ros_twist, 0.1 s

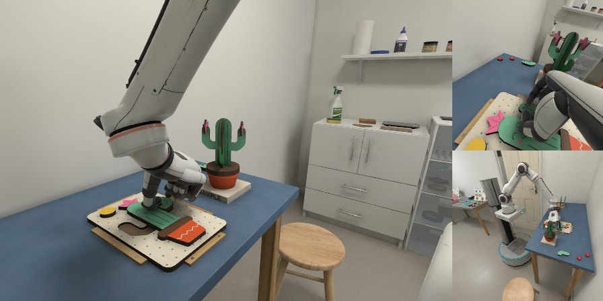R 691 95 17, 39 4 -92, 21 -98 5, 9, tips 24 44 155, 25 84 157, 9 64 89, -15 61 79, -31 59 72. Base. Camera 178 367 319, 70 -66 -28, -68 -73 2

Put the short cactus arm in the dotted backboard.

twist: {linear: {x: 0.000, y: 0.000, z: 0.000}, angular: {x: 0.00, y: 0.00, z: 0.00}}
gripper: {position: 0.005}
thumb: {thumb_x: 0.000, thumb_y: -0.045, thumb_z: 0.015}
index: {index_x: -0.005, index_y: 0.040, index_z: 0.015}
middle: {middle_x: 0.000, middle_y: 0.000, middle_z: 0.000}
ring: {ring_x: 0.000, ring_y: 0.000, ring_z: 0.000}
little: {little_x: 0.000, little_y: 0.000, little_z: 0.000}
cmd_vel: {linear: {x: 0.000, y: 0.000}, angular: {z: 0.00}}
